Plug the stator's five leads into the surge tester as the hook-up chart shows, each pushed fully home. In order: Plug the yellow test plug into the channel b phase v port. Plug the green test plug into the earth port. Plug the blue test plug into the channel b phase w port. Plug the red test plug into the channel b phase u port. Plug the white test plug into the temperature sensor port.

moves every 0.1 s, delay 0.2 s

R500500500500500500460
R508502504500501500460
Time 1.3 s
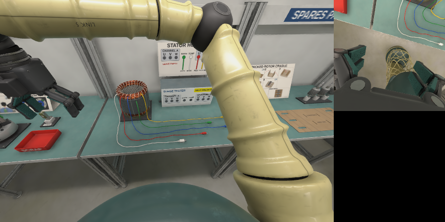C544 R417558313500600500600500506112e532510349

R522505510500504500460
R538508517501508500460
R551510523501512500460
R557512526501513500500
R558513527502514500500
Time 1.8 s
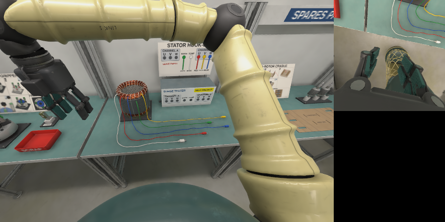C544 R428561319500600501600500497057e541511351

R557513527502515499500
R557513526501515499500
R557514526501515499500
R558514527502515498500e559511492
R557514526502514498500e557513490
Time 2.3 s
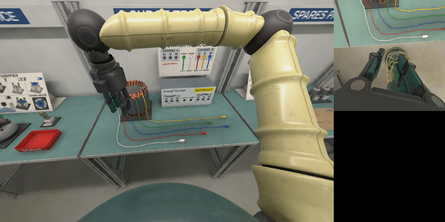C544 R463569334500600504595501467036e582515351

R556514526501514498500e556514487
R557515527501515498500e555514484
R557516526502515498500e553515482
R557517526502515498500e551516480
R556517526502515498500e549518479
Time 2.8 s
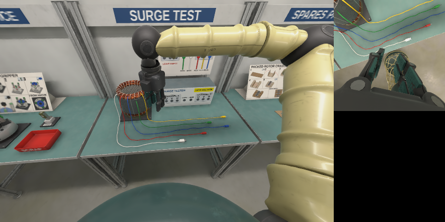C544 R495577349504600506582500443036e613523343

R556517526502514498500
R556518526501514498500
R556519526501515498500
R555519526501515498500e537521476
R555520526502514498500e535521475
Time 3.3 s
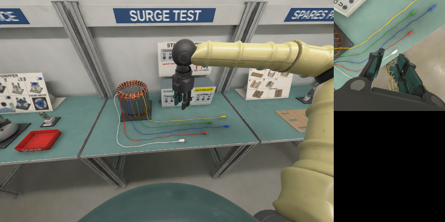C544 R523587361507600506565500424036e634532333

R555521526502514498500e532521475
R554522526501515498500e528521477
R554523526501515498500
R554524525501514497500
R554526525501515497500
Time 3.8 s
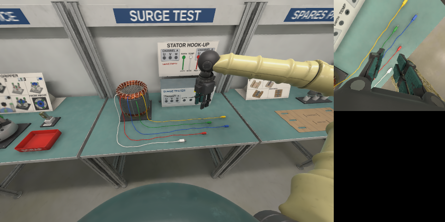C544 R553599375511599505542500409036e653543319

R553528525501515497500
R551529525501515498500e514519485
R550532525501513498500e513521487
R550535524501511498500
R545536522501507498500
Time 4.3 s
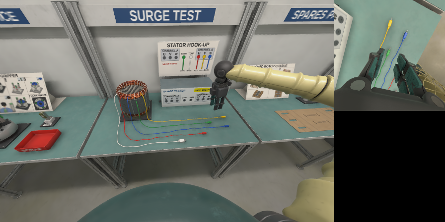C544 R585616389516599501514499401036e664555306

R540537520
R531532515
R520522510
R509512505
hold
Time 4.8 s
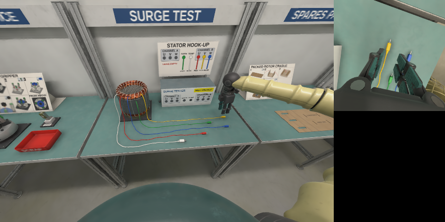C544 R603633397517599500507499400036e667561303

R499499501
hold
hold
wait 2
R498498500
hold
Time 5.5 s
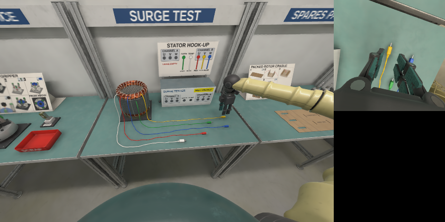C544 R605635399517598501507500400036e667562303

hold
R499501499
R499505500
R499511501
R499515501
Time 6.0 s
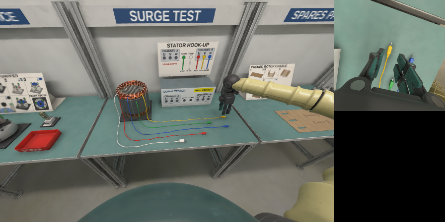C544 R605636399517598501507500400036e667562303

R499518501
R499518500
R499518500
R500517500e500508501
R500515500
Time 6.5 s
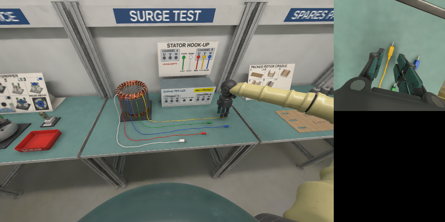C544 R605644399518598501508500400036e667564304

R500511499
R499506500
R499502500
hold
R500500500500500500464
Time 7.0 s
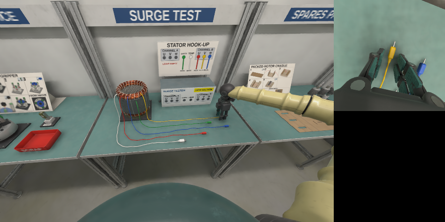C544 R605650399518598501508500400036e666566305

hold
hold
hold
hold
hold
hold
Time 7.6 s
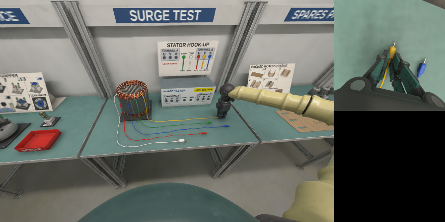C544 R605650399517598501508500400013e666566305

hold
hold
hold
R500500499
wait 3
R499493500500494500500
R497484500500488500500
R495479501500481500500
R492478502500476500500
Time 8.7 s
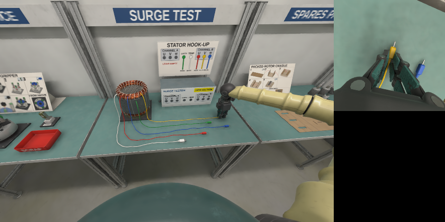C544 R605648399517598502514500401013e667566305

R489480503500475500500
R487481504500475500500
R485483505500474500500e498498503
R484484506500474500500
R483487507500474500500
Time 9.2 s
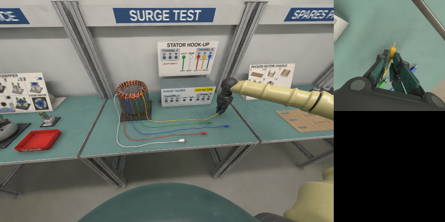C544 R600638401514598510555500417013e667562303

R482489508500475500500
R481491509500475500500
R480493510500474500500
R481496512501474500500
R482498514501475500500e493503511
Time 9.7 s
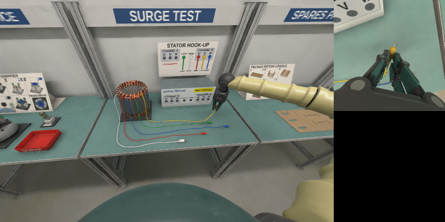C544 R590632405508599515588500453013e665560306

R483501515500475500500e492503512
R484504517500475500500
R486508519500479500500
R489510521501485500500
R493510518501491501500
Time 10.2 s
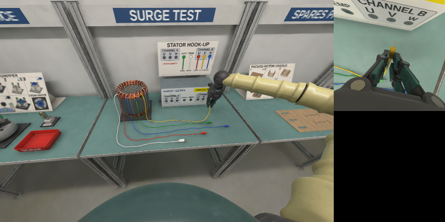C544 R580633415500599517600500501013e659560315

R496507513
R498503506
hold
hold
hold
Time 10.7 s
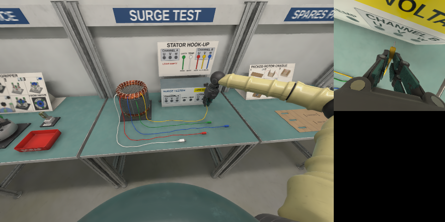C544 R578636421498598518600500510013e656561319

R500500500
R500500502
R500500504
R499500506
R499500506500500499500
R499500505
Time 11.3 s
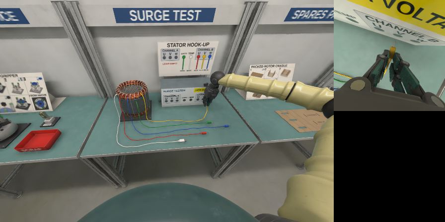C544 R579636422498598518600501509013e656561320

R500499505
R500499505
R499500506
R499500506
R499499505
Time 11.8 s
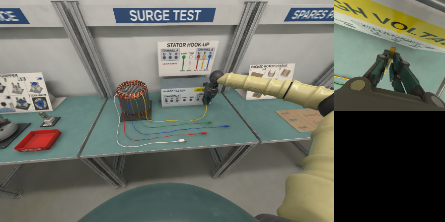C544 R579637425499598517600500509013e654560322

R499500506
R499500508
R499500507
R499500508
R499500509
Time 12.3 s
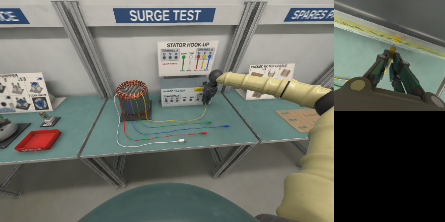C544 R578637428499599517600500510013e652560324

R499500507
hold
hold
R500500502
R500500499
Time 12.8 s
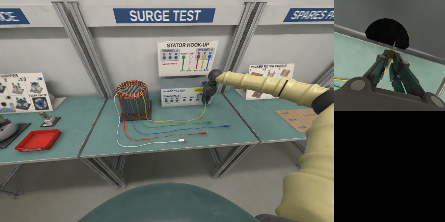C544 R578637429499599516600500509013e651560326

R500500498
hold
hold
R499499499500500500518
R499499500
hold
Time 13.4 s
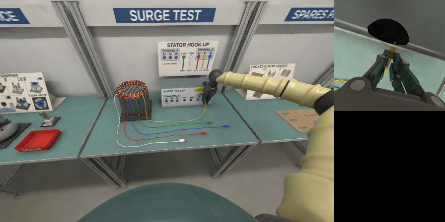C544 R578637428499598518600500509013e652560324

hold
hold
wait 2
R499493489500503500500e506502494
R499486478500508500500
R500486474500516500500
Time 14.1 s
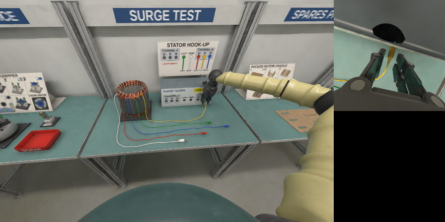C544 R578637429499598518600500509031e652560324

R498489474500524500500
R497494474499527500500
R497496473499528500505
R497498472499528500500
R496499472500528500500
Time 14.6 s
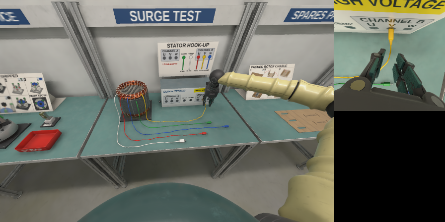C544 R578631416504598518597500476031e657559318

R496501473500528500500e504502495
R496504472499528500500
R495506473499528500500
R495507474499528500500
R495511475499528500500
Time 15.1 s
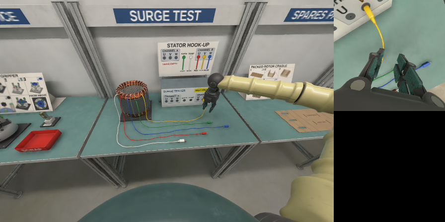C544 R576632399513598512568500426036e659558314

R496514476499528500500
R497516480500527500500e499508502
R497517485500524500500
R498516491499517500500
R498513496499510500500
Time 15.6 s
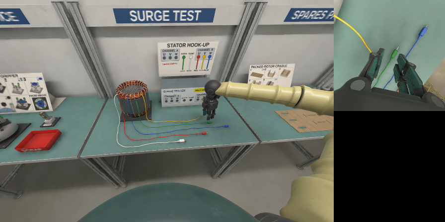C544 R574638388517598505527500404036e660559314

R499508498
R499502499500501500500
hold
hold
R500505500
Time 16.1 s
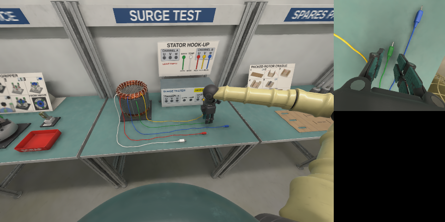C544 R573644385518598501509500400036e659561316

R501511501500501500500
R501514501
R500514500500501500500
R499511500
R499506500
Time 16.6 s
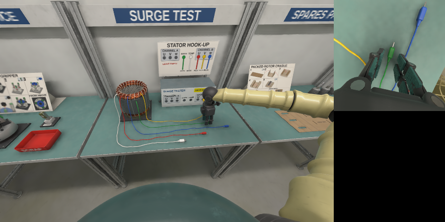C544 R574648385518598501508499400036e659562316

hold
R500502499
R500502500500500500490
R500502500500500500490
R500502500500500500490
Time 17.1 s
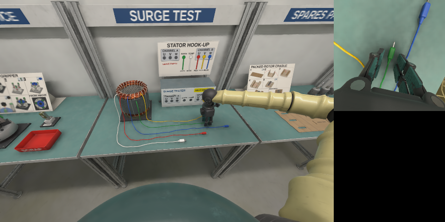C544 R574650385517598501507500400034e659563317

R500502500500500500490
R500502500500500500490
R500502500500500499484
hold
hold
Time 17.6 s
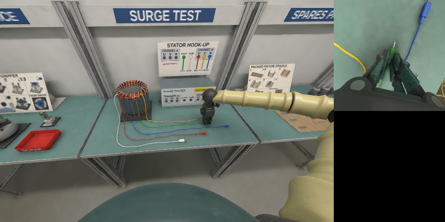C544 R574650385517599501507500400014e659563316

hold
hold
R498492501500495500500
R496483502500488500500
R491476504500481500500e498493501
R487475506500476499500e496493504
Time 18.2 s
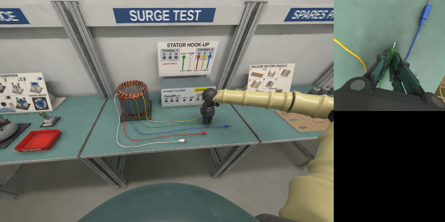C544 R573648385517599502513500401013e658563316

R483477510500474499500
R481481512500474500500
R479484513500474500500
R478487514500474500500
R478489516500474500500
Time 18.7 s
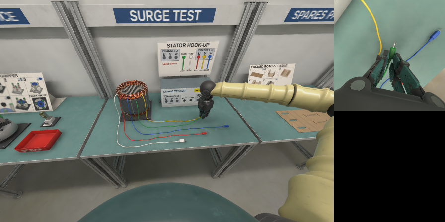C544 R565637390515598509555499417013e656558319

R477491517500474500500e488498513
R477493517500474500500e488500513
R477495518501473500500e487498513
R478496520501473500500e487499513
R479498520500474500500
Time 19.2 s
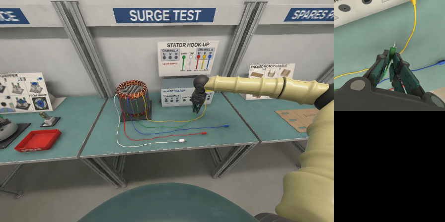C544 R552632401508598515591499458013e647555328

R480502521500474500500
R481504522501475500500
R483508525501481500500
R485510527500487500500
R490510522500493500500
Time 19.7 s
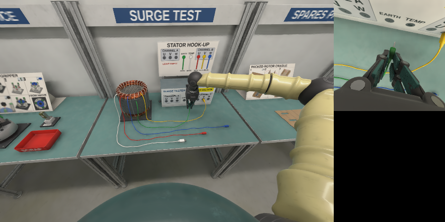C544 R542632411501598517600499500013e641555334

R495508515
R498504506
R500501501
hold
hold
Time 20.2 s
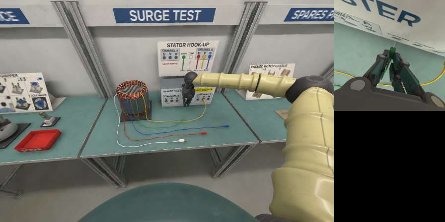C544 R538637420500598517600499509013e634557340

R500499500
R500499501
R500500503
R499500504e500505501
R499500505e500505501
R499500505e499501501
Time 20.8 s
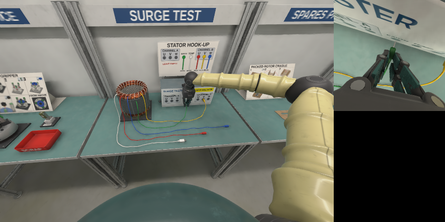C544 R539637421500598517600499509013e634558340

R499500505
R499499506
R500499506501500500500
R500499507
R499499507
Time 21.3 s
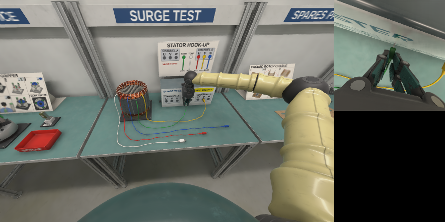C544 R538637424500599517600499509013e633558342

R499499508
R499499509
hold
R500499505
hold
